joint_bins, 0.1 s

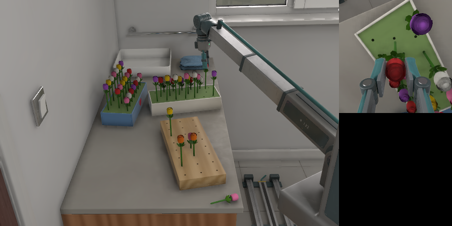R joints 0 106 241 241 -3 -111 -41, 936 -8 226, -9 -5 -99, -64 76 2, 25. Torso joints 687. Base. Camera -567 1048 983, 76 -42 -49, -50 -87 -3

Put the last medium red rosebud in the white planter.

128 128 128 128 128 128 128 59 128 128 128 128
